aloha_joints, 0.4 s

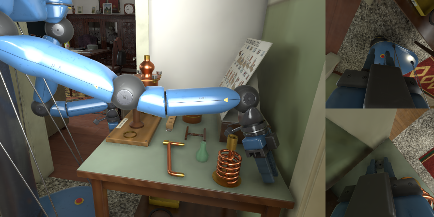R joints 4 60 34 -18 -74 42, 805 -330 801, 33 -32 -89, -69 -72 0, 25. L joints 15 -25 120 0 -95 0, 274 266 581, 0 0 -100, 26 -97 0, 29. Torso joints 494. Base. Camera 473 -802 1176, 6 93 -35, 100 -6 2
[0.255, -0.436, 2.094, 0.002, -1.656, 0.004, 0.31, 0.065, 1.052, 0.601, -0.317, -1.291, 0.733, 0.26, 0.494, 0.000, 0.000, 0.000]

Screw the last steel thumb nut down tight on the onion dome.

[0.255, -0.436, 2.086, 0.002, -1.648, 0.004, 0.31, 0.065, 1.051, 0.599, -0.318, -1.287, 0.734, 0.00, 0.502, 0.000, 0.000, 0.000]
